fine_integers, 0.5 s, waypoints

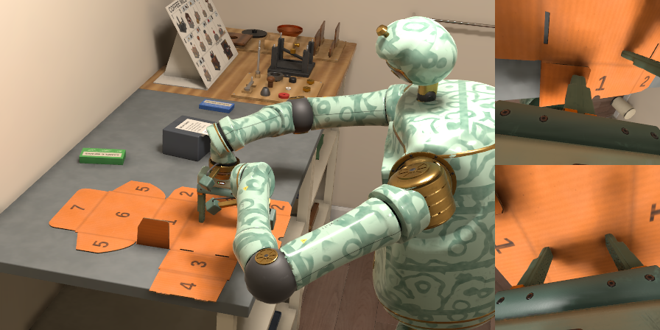R 512 -21 875, 0 -1 -100, 100 1 0, 84. L 416 72 883, 2 -42 -91, -1 -91 42, 0. Base. Camera 147 1577 1781, 17 -89 -42, -97 -22 5
51237,-2062,87481,22050,22233,-140,8362,41551,7164,88269,27079,-65,241,0,0,0,0

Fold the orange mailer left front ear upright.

51230,-2011,86282,22058,22288,-108,8400,41879,10310,93269,28058,-51,141,14,5,-1,-4
